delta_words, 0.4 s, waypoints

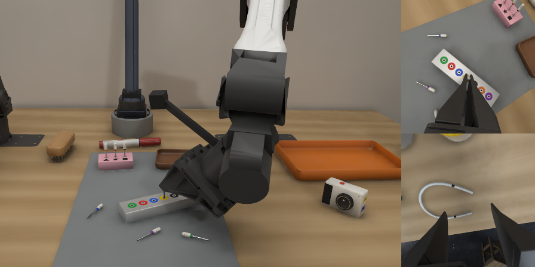R -401 217 464, -3 100 0, 100 3 8, 75. L -41 296 544, -50 81 32, 52 -1 85, 5. Camera 344, 2 36 93, 100 -5 0

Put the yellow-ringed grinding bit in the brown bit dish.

R right 0 L up 20 away 40 tipnear 8 cw 9 tipright 11 close 1
